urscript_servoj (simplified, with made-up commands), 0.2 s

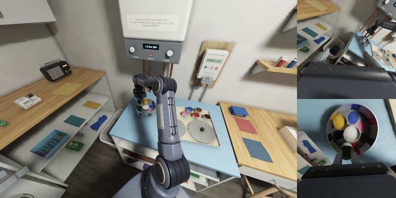R joints 20 42 3 63 -23 70 73, 561 -422 895, 0 0 -100, -99 -10 0, 24. L joints 16 -9 -13 121 54 60 91, 396 231 1088, 58 -70 -41, -61 -71 35, 110. Torso joints 466. Base. Head -41 41. Camera 36 -55 1488, 56 -50 -66, -66 -75 0
right: servoj([0.3565, 0.7338, 0.0492, 1.0978, -0.3930, 1.2196, 1.2663])
right: rq_move(200)
left: servoj([0.2757, -0.1633, -0.2209, 2.1127, 0.9502, 1.0554, 1.5895])
left: rq_move(0)
set_torso([0.466])
set_base([0.000, 0.000, 0.0000])
set_head([-0.7204, 0.7212])

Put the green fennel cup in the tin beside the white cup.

right: servoj([0.3416, 0.7612, 0.0608, 1.0737, -0.4020, 1.2228, 1.2898])
right: rq_move(190)
left: servoj([0.2759, -0.1628, -0.2216, 2.1130, 0.9507, 1.0560, 1.5882])
set_base([0.000, 0.000, 0.0004])
set_head([-0.7186, 0.7207])
